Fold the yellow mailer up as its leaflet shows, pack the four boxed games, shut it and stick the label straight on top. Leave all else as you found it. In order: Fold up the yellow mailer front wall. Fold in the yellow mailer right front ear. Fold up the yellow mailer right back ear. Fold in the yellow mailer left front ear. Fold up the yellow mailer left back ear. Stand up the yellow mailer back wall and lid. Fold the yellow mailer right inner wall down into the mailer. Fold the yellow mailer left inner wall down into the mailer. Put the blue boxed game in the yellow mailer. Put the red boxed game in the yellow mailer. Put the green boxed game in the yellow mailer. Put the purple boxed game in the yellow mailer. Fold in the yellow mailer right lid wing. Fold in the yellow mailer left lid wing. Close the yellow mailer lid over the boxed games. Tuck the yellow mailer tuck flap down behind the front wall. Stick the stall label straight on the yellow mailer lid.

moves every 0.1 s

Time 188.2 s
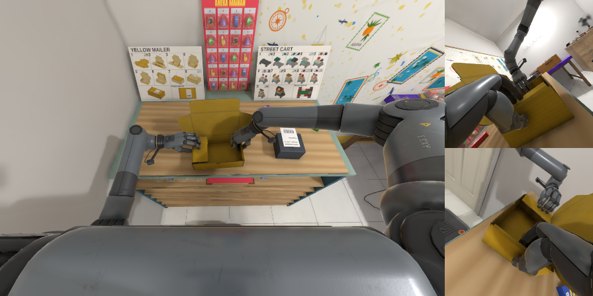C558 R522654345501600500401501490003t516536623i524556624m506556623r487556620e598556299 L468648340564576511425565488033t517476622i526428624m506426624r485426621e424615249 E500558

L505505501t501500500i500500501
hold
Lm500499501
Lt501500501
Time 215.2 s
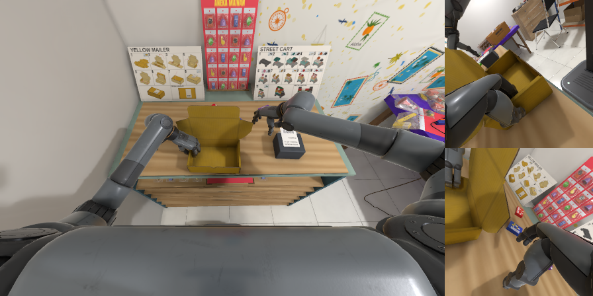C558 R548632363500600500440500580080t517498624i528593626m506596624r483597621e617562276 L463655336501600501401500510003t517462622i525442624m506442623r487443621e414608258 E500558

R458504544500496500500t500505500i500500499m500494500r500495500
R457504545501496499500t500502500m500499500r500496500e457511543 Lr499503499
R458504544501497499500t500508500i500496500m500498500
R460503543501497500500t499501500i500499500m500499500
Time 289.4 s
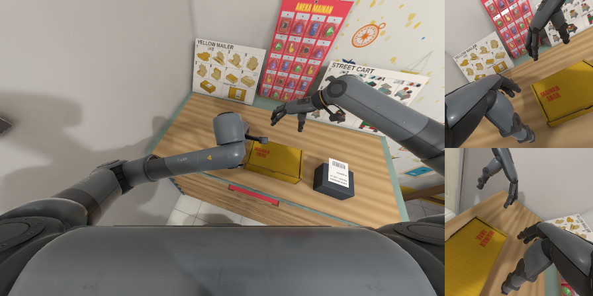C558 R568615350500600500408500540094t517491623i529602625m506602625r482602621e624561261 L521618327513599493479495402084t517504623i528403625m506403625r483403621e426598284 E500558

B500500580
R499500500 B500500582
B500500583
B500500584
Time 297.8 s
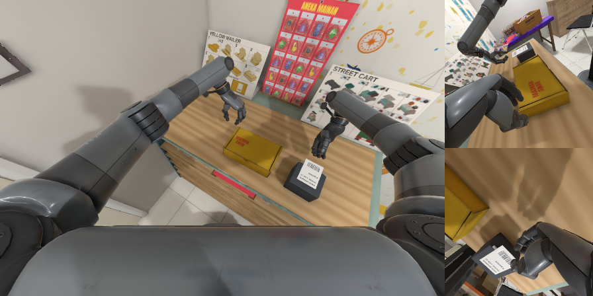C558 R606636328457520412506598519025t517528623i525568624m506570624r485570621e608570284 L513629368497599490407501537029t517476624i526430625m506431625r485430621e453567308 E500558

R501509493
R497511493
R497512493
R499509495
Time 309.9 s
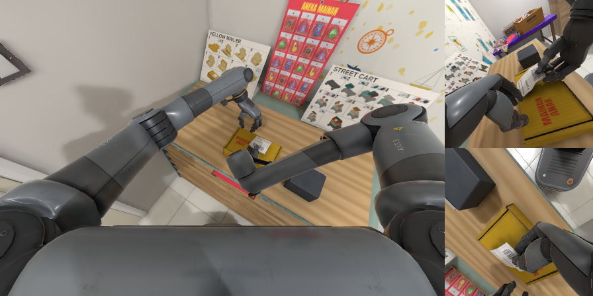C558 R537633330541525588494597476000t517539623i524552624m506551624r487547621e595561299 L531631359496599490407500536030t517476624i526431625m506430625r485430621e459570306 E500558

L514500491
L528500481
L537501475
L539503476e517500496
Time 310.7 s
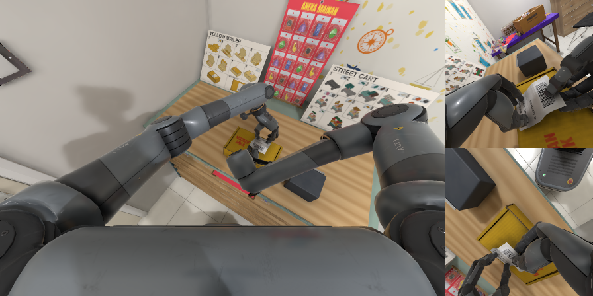C558 R537633330541525588494597476000t517539623i524552624m506551624r487547621e595561299 L549638347496599490407500536030t517476624i526431625m506430625r485430621e468573303 E500558

L499513500e504498499
L500511500e504496500
L499508501
hold
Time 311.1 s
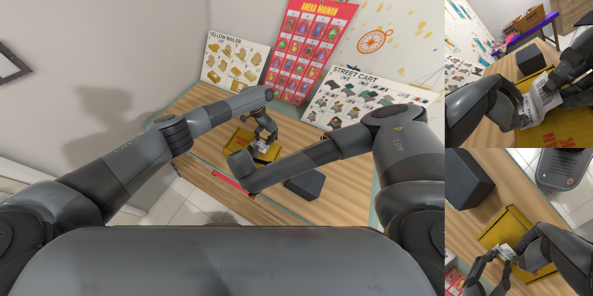C558 R537633331541524588494597476000t517539623i524553624m506551624r487547621e595561300 L550641348497600491407500536030t517477624i526431625m506431624r485430621e470572303 E500558

hold
Rt501508498i500496499m500496498 Lm500499502
Rt500503499i500499499m500499499 Lt499498500
Rt500499500i500501500m500501500r500501500 Lm500498502
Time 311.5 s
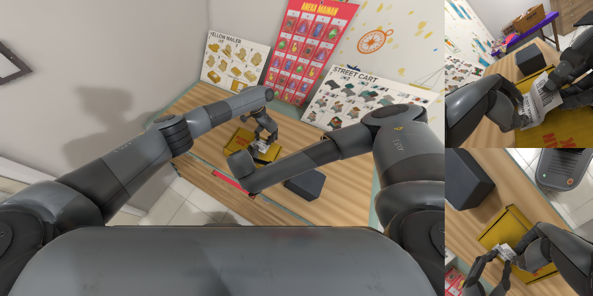C558 R537633331541524588494597476000t517539623i524553624m506552624r487547621e595561300 L550641347497600491407500537030t517477624i526431625m506432624r485430621e470572303 E500558

Rt500499500i500501500m500501500r500502500
Rt500498500i500502500m500502500r500503500 Lm500497502
Rt500498500i500503500m500502500r500503500 Lm500497503
Rt500494500i501507500m500508500r499507500 Lm500496503
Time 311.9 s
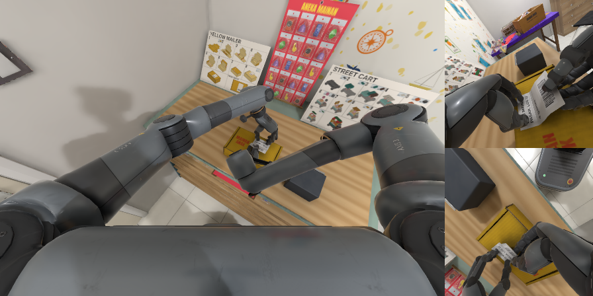C558 R537633331541524588494597476002t517536623i524556624m506554625r487550621e595561300 L550641347497600491407501537029t517476624i526431625m506432624r485430621e470572303 E500558

Rt500489500i501514500m500513500r498518500 Lt499498499
Rt500490500i502516500m500513500r498517501
Rt500494500i501514499m500508500r499511500 Lm500495503
Rm500507500r500504500 Lt500499500
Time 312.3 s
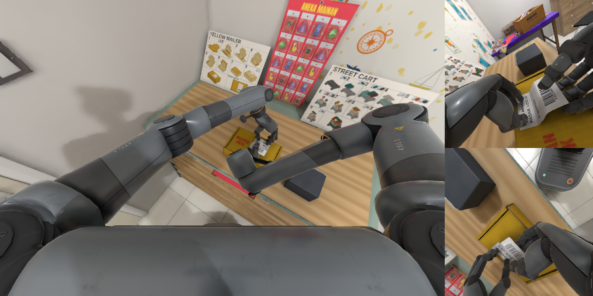C558 R537632331541524588494597476025t517526623i526572624m506563624r486567622e595561300 L550641348498600491407501537027t516475623i526431625m506432624r485430621e470572303 E500558

Ri500502500r500501499 Lt501500500m500494503
Ri500496501m500508501 Lt501501500
Ri499495501m500508501 Lt501502501m500493504
Ri500496501m500509502
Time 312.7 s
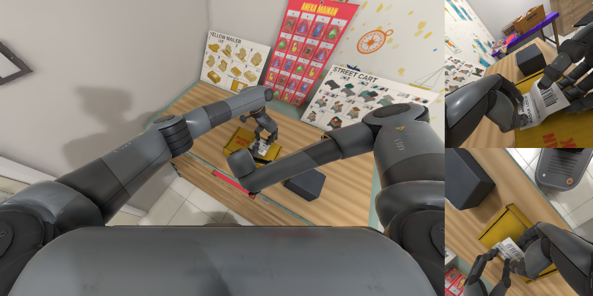C558 R537632331541524588493597476025t517526623i526570624m506565624r486568621e595561300 L550641348498600491407501537028t517476623i526431625m506432624r485430621e470572303 E500558

Rm500509501
Rm500509501 Lm500492504
Ri500499500m500509501
R500504498m500510502 Lm500491504
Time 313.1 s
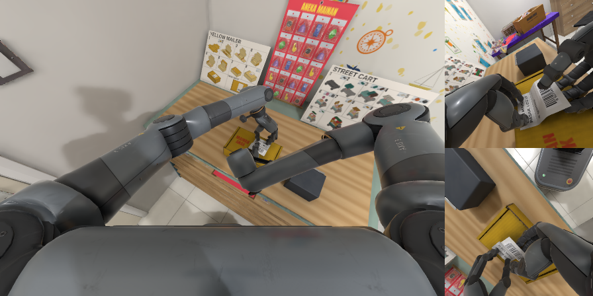C558 R537632331541525588493597476025t517526623i525568625m506566624r486568621e595560300 L550640348498600491407501537028t517476624i526431625m506432624r485430621e470572303 E500558

R494503490e492504504
R488503480e488509505
R485502475m500509501e485512505 Lm500490503
R486499477501501501500t500497500i500503500m500507500r500503500
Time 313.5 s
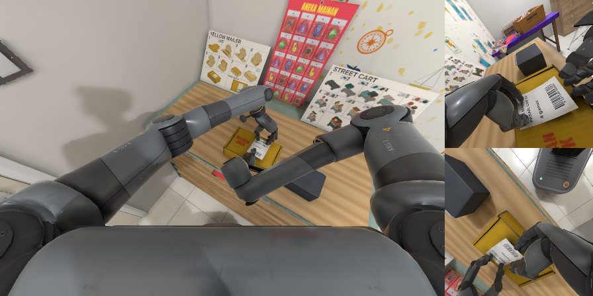C558 R532632322541525588493597476029t517526623i525568625m506575626r486568621e591563301 L550640348498600491407501537029t517476624i526431625m506431624r485430621e470572303 E500558

R489498484500505506500t500491500i501509500m500507499r499509500
R492497492499511512500t500486500i501514500m500507499r499512500
R493496496499515516500t500483500i502516500m500510499r499514501 Lm500491504
R493495496499517518500t500482500i502517500m500513500r499516500 Lt499500499
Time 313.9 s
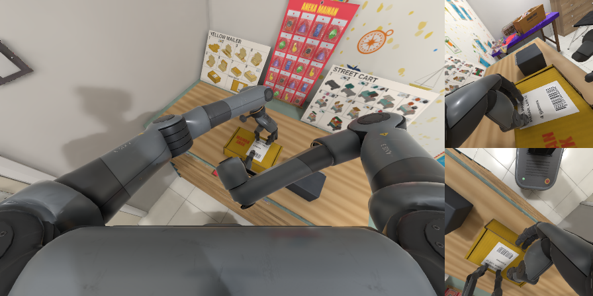C558 R528630317550534579471593478058t517510624i527584625m506585625r484583622e591567300 L550641348498600491407501536029t517476624i526431625m506431624r485430621e470572303 E500558

R494493497500520520500t500484500i501515500m500513500r499516500
R495492498500522522500
R497491499499525522500
R499490500499528523500r500502500
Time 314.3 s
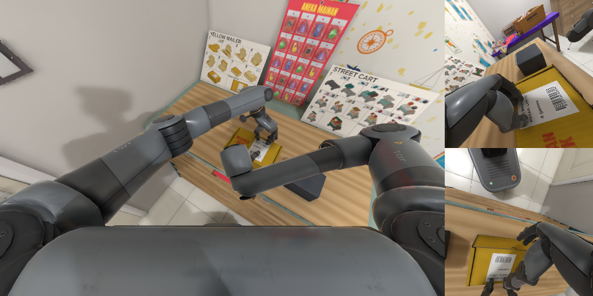C558 R526627315561554558438578494082t517497623i528596625m506596625r483596621e597570295 L550641348498600491407501536029t516476623i526431625m506431624r485430621e470572303 E500558

R503491503500530523500 Lt500500501
R506491505500532522500
R511492506500534521500
R516493507500535521500 Lm500490504
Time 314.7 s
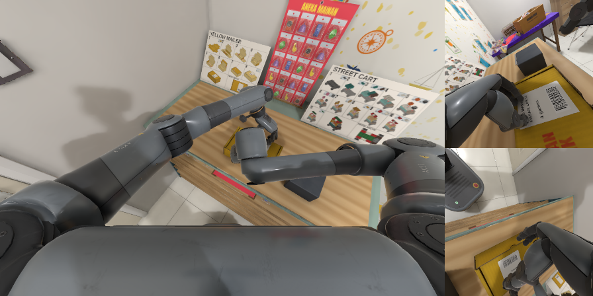C558 R529623315561575527421554530083t517497623i528596625m506596625r483596621e606572286 L550640348498600491407501536029t516476624i526431625m506431624r485430621e470572303 E500558

R521496509501536520500
R525498510502537519500e524505463
R531500510502538517500e520519452
R538502509502538516500e516524445
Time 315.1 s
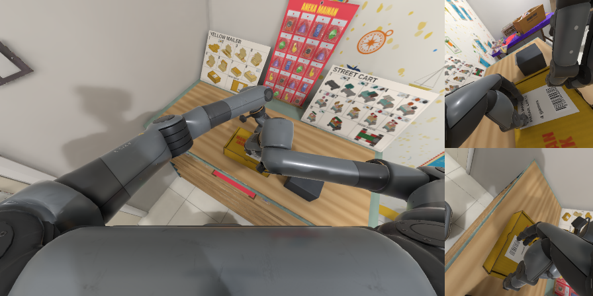C558 R540623318544590497439532572083t517497623i528596625m506596625r483596621e616576270 L550641348498600491407501537029t516476624i526431625m506431624r485430621e470572303 E500558

R544505508503538514500e515515445
R549507507505539512500e516501448 L499508500
R554509505506539511500e516489448 L496507495
R558509503507538510500e513485449 L492507489
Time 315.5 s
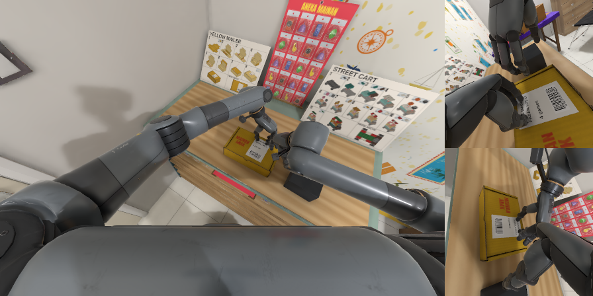C558 R561626320519597485485518597083t517497623i528596625m506596625r483596621e623577246 L549641346498600491407501536030t516476624i526431625m506429625r485430621e467573303 E500558

R560508500508536508500e509485449 L489507484m500490504
R559507496508534506500e503491451 L487508481
R556505494509531505500 L487508481m500493504
R552504494509528504500 L488508482
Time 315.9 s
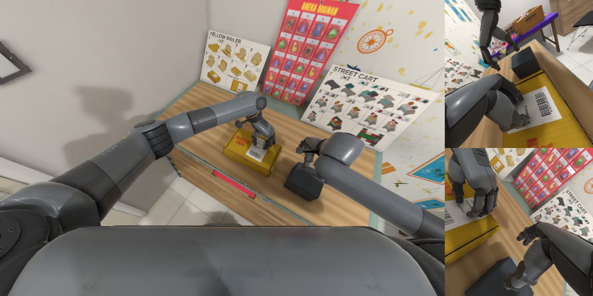C558 R586628319503600492533507594083t517497623i528596625m506596625r483596621e625572224 L545640340499600491407502536032t516476624i526431625m506426626r485430621e456577304 E500558

R546502494508524502500 L488509483m500496503
R538501494507519501500 L488509483m500498502
R522500496504511500500 L487509482m500499501
R507500499 L487508482m500500501
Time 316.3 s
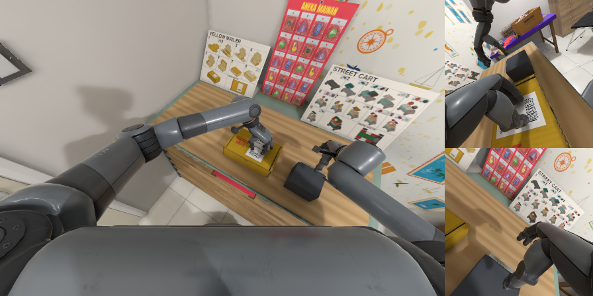C558 R599628317499600500554500584083t517497623i528596625m506596625r483596621e621574212 L541640333499600491407502536032t516476624i526431625m506426626r485430621e447580303 E500558

L488505485m500500501
R499501501 L490499488m500501500
L494488493m500501500
L496478499500499502500t501502500i500498500m500501499r500498500
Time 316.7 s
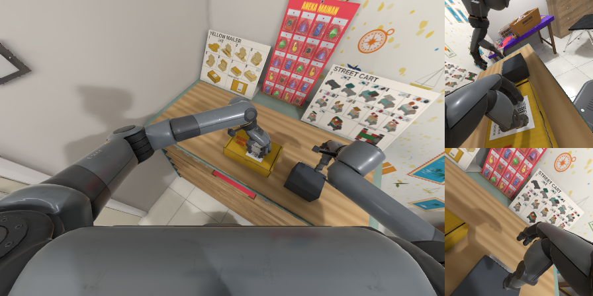C558 R599628316500600500554500584083t517497623i528596625m506596625r483596621e621574211 L538637329497599490407501536031t516476624i526431625m506427627r485430621e441581302 E500558

L488482509501492501500t501507499i501492500m500496498r499493500
L475492519501483501500t500513499i501487500m500490498r499488500e471495498
L463496529501474500500t500516500i502484500m500485499r499484500
L455496537502469500500t500518500i502483500m500483500r499484500
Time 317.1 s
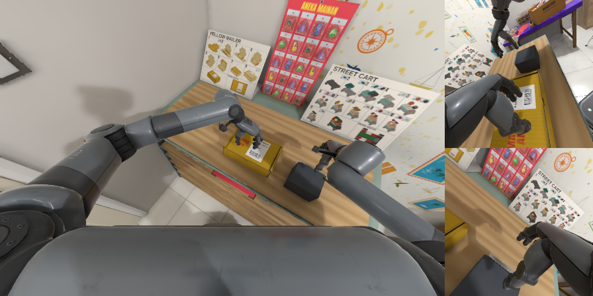C558 R599628316500600500553500585083t517497623i528596625m506596625r483596621e621574211 L528633337498600491401499513053t517488623i527418625m506418625r484418621e429579301 E500558

L450496540503466501500t500516500i501486500m500485500r499485500
L449495541503464501500t500510500i501491500
L449494542503463501500
L450495542503463501500
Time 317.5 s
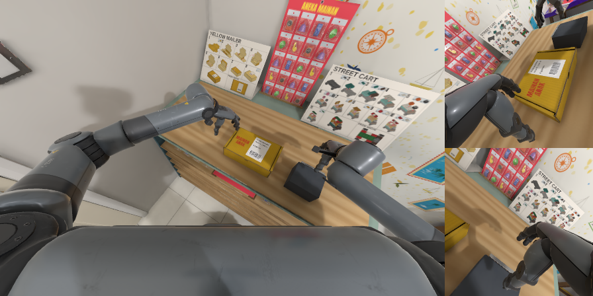C558 R599628316500600500553500585083t517497623i528596625m506596625r483596621e621574211 L503630357500600495411498454083t517503624i528404625m506403625r483404621e413578294 E500558

L451495541503465501500
L453496538503467501500
L461497533503472501500
L471497525502478501500
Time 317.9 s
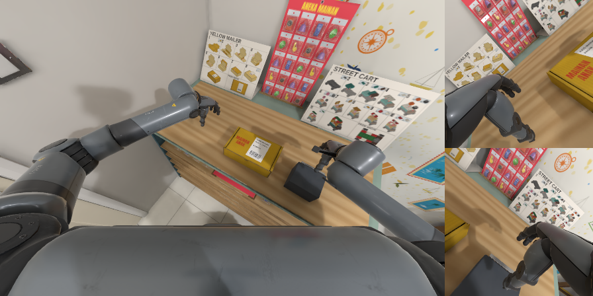C558 R599628316500600500553500585083t517497623i528596625m506596625r483596621e621574211 L485628372501600499441500419083t517503624i528404625m506403625r483404621e407579289 E500558

L484499514501488501500
L495500504
hold
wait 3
L501501500
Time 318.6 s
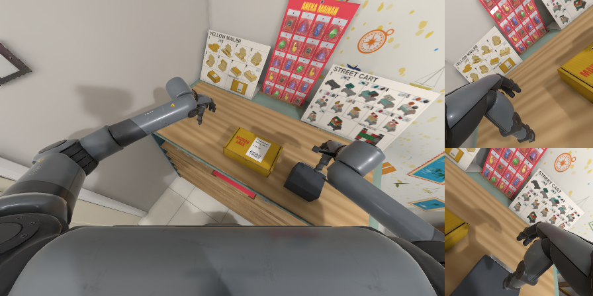C558 R599628316500600500553500585083t517497623i528596625m506596625r483596621e621574211 L482628375500600500446500416083t517503624i528404625m506403625r483404621e407580289 E500558

hold
hold
hold
hold
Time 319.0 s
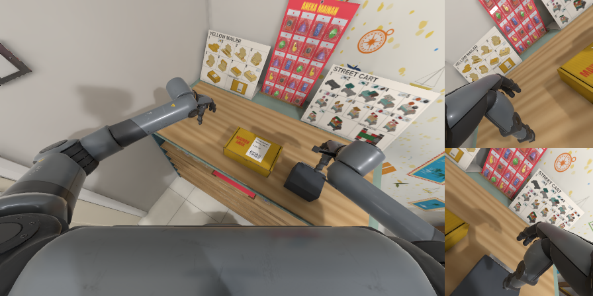C558 R599628316500600500553500585083t517497623i528596625m506596625r483596621e621574211 L482629375500600500446500416083t517503624i528404625m506403625r483404621e407580289 E500558

hold
hold
hold
hold
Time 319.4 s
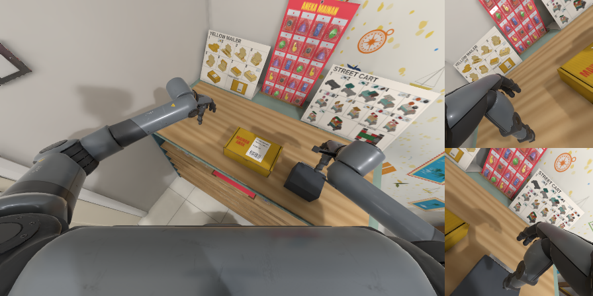C558 R599628316500600500553500585083t517497623i528596625m506596625r483596621e621574211 L482629375500600500446500416083t517503624i528404625m506403625r483404621e407580289 E500558

done
